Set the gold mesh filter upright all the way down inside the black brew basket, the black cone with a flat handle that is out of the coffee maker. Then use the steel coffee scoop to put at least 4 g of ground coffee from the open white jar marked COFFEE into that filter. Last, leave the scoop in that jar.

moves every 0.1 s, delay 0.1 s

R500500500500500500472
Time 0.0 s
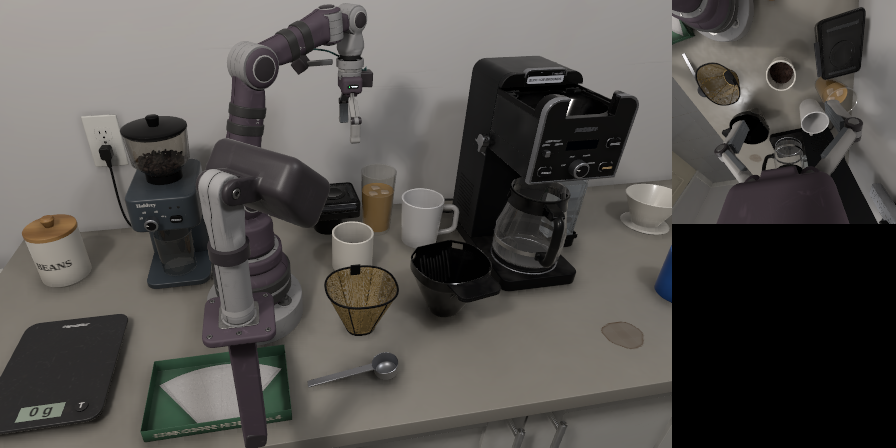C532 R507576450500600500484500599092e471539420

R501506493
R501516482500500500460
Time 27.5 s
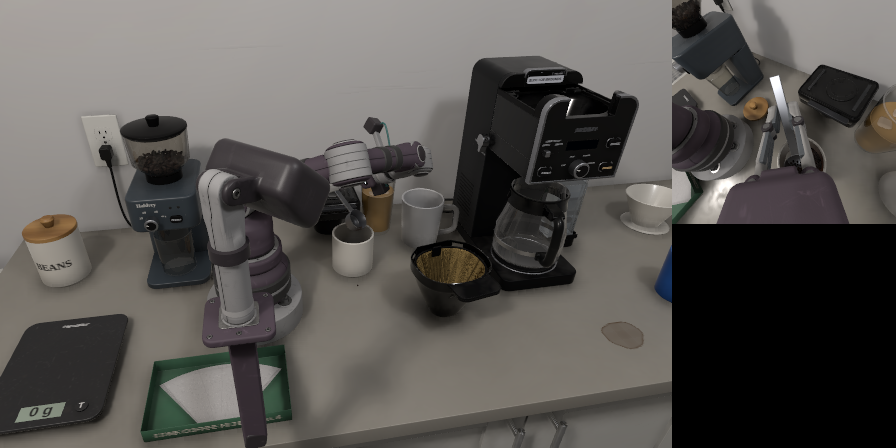C532 R501603453427548548555500584010e504567397

R501527499499500498500
R501532499498500497500
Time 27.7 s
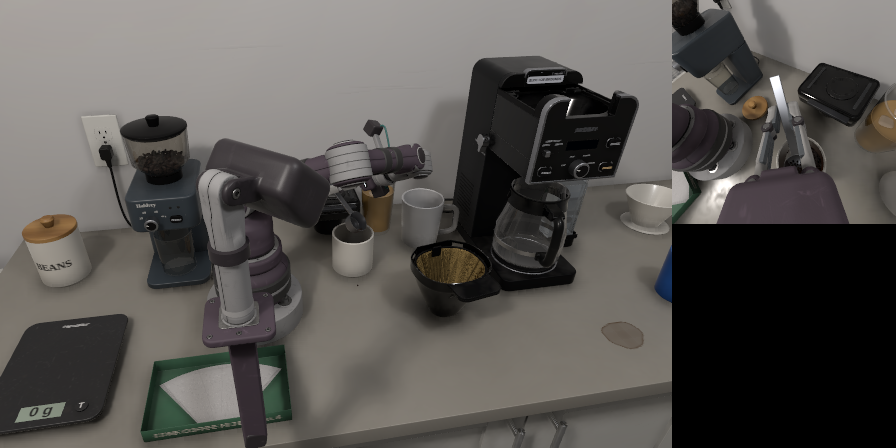C532 R501606453427548548555500584010e504567398

R501534499498500496500
R502533499498500496500
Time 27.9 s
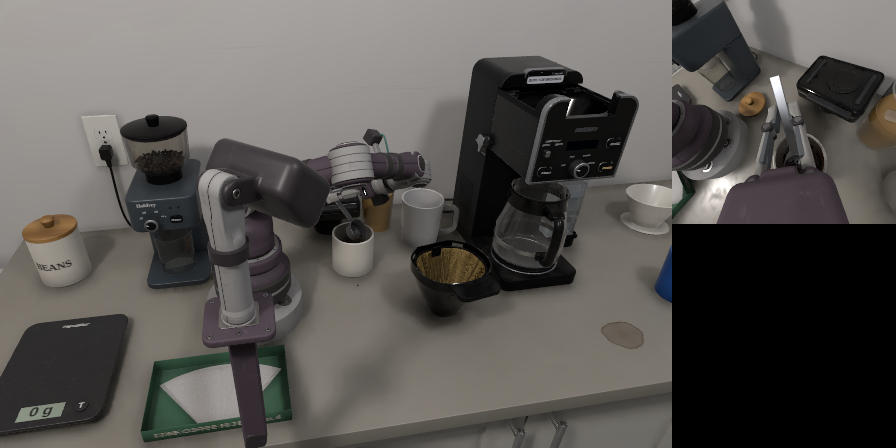C532 R501610453427549548555500584010e505568398

R502528499498500497500
R502523499498500497500
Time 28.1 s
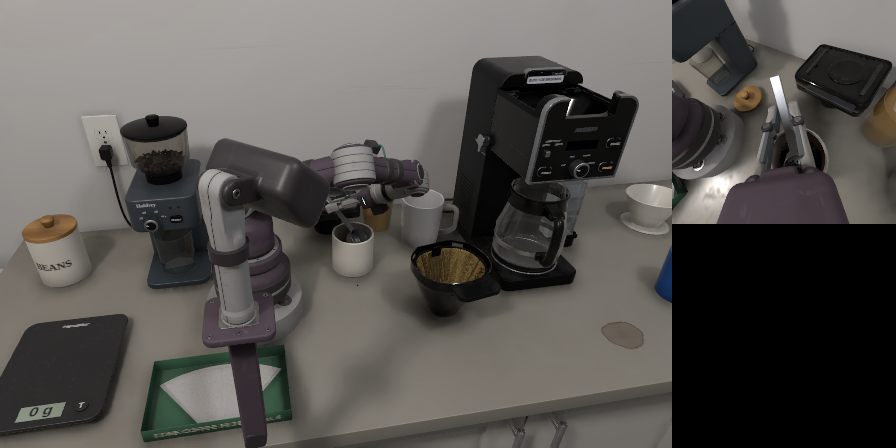C532 R501616453428551547555500584010e506569400

R501519499
R501515499499500498500
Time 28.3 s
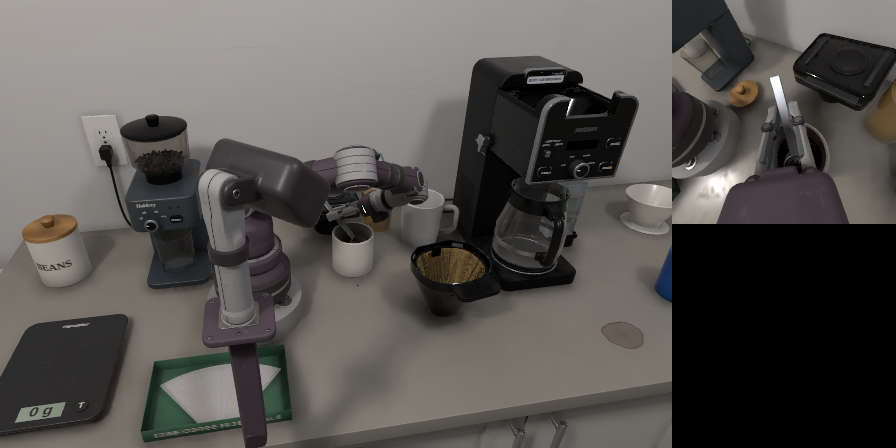C532 R501620453429553547555500584010e507570401

R500510499
R500505500499500499500
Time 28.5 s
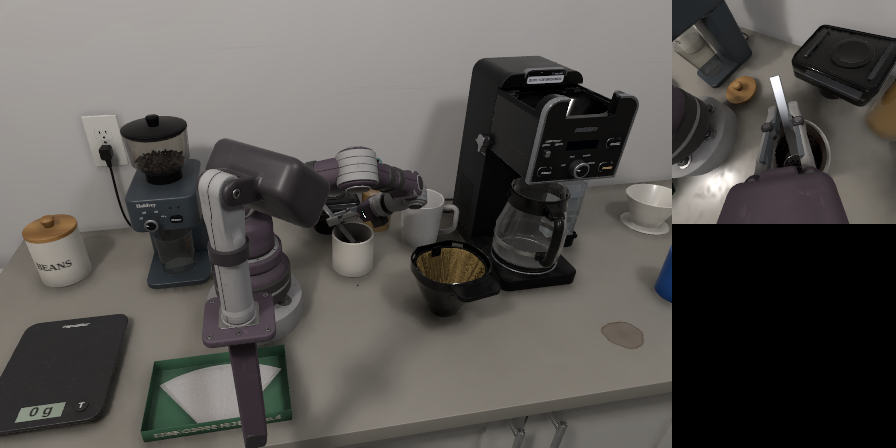C532 R502623452429554546555500584010e508571402

R500502500
hold
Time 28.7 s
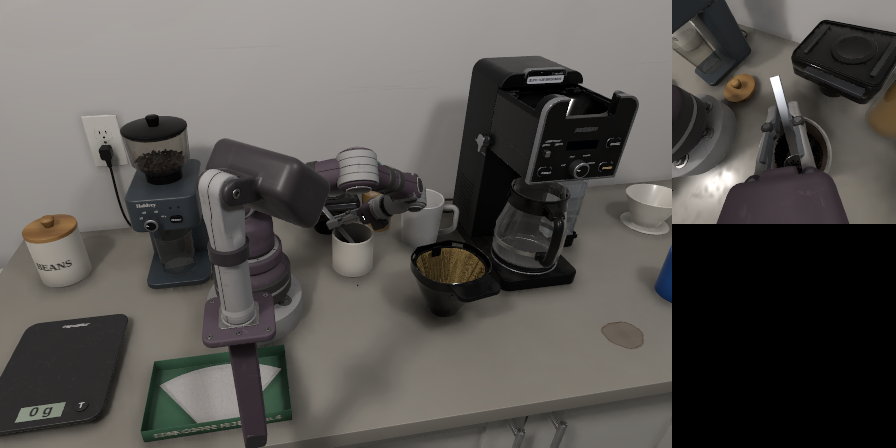C532 R501624452430554546555500584010e508571402

hold
hold
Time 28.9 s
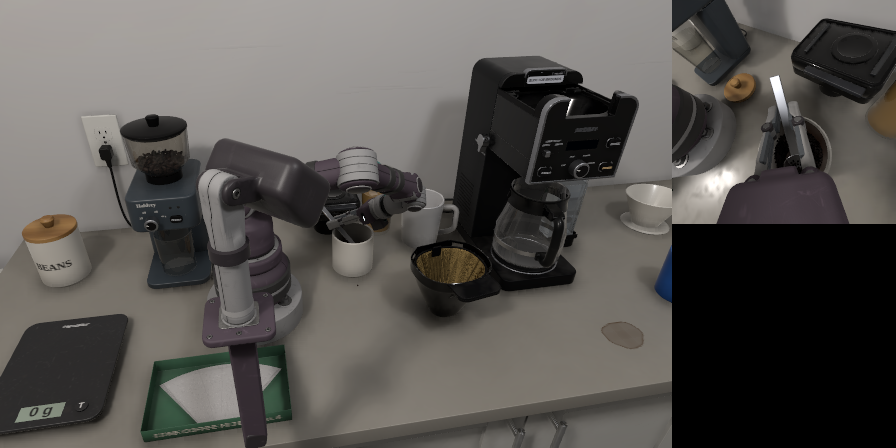C532 R501624452430555546555500584010e508571402

hold
hold
